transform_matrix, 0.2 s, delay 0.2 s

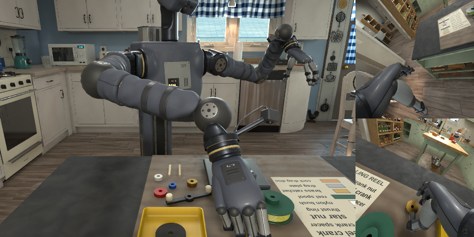R 763 -220 36, 15 25 -96, 86 -51 0, 30, tips 16 16 107, 16 78 107, 6 44 74, -10 40 66, -22 39 59. L 378 425 212, 0 0 -100, -100 0 0, 96, tips 15 12 123, 21 -106 124, 4 -106 125, -13 -107 122, -28 -104 102. Base. Camera 989 -514 344, -83 49 -28, 51 86 0
right matrix: 0.488 0.860 0.147 0.763 0.822 -0.510 0.254 -0.220 0.293 -0.003 -0.956 0.036; gripper: 0.030; thumb: 0.016 0.016 0.107; index: 0.016 0.078 0.107; middle: 0.006 0.044 0.074; ring: -0.010 0.040 0.066; little: -0.022 0.039 0.059
left matrix: 0.000 -1.000 0.000 0.378 -1.000 0.000 0.000 0.425 0.000 0.000 -1.000 0.212; gripper: 0.096; thumb: 0.015 0.012 0.123; index: 0.021 -0.106 0.124; middle: 0.004 -0.106 0.125; ring: -0.013 -0.107 0.122; little: -0.028 -0.104 0.102
base: 0.000 0.000 0.000

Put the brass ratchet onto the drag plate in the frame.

right matrix: 0.487 0.861 0.148 0.762 0.822 -0.509 0.254 -0.220 0.294 -0.002 -0.956 0.030; thumb: 0.015 0.016 0.107; index: 0.015 0.078 0.107; little: -0.021 0.039 0.059
left matrix: 0.000 -1.000 -0.001 0.378 -1.000 0.000 0.000 0.425 0.000 0.001 -1.000 0.211
